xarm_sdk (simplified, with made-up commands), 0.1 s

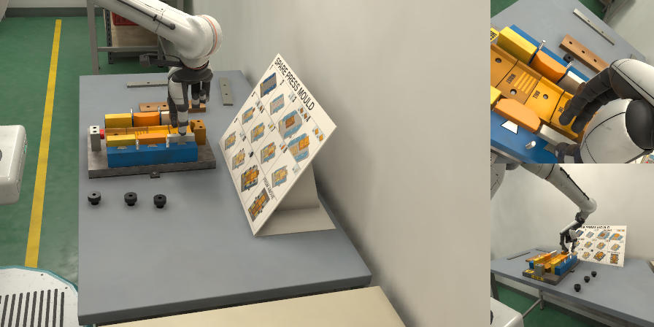R 592 -61 114, 0 -7 -100, 3 100 -7, 24, tips 21 43 177, 34 89 178, 9 89 178, -14 57 94, -31 55 85. Base. Camera 409 -1281 750, 24 82 -52, 97 -25 6
arm.set_servo_cartesian([591.6, -61.0, 113.9, -176.2, 0.0, 178.5])
arm.set_gripper_position(152)
arm.move_thumb(21.4, 43.4, 176.8)
arm.move_index(34.2, 88.9, 178.1)
arm.move_middle(9.4, 89.4, 178.0)
arm.move_ring(-14.0, 56.8, 93.9)
arm.move_little(-30.7, 55.1, 84.9)
base.move(0.0, 0.0, 0.0)

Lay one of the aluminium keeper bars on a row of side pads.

arm.set_servo_cartesian([591.5, -60.9, 113.9, -176.2, 0.0, 178.5])
arm.set_gripper_position(187)
arm.move_thumb(20.9, 36.4, 178.3)
arm.move_index(33.2, 99.4, 180.6)
arm.move_middle(7.9, 83.4, 173.5)
arm.move_ring(-14.0, 56.9, 93.9)
arm.move_little(-30.4, 55.0, 85.1)
base.move(0.1, 0.1, 0.0)
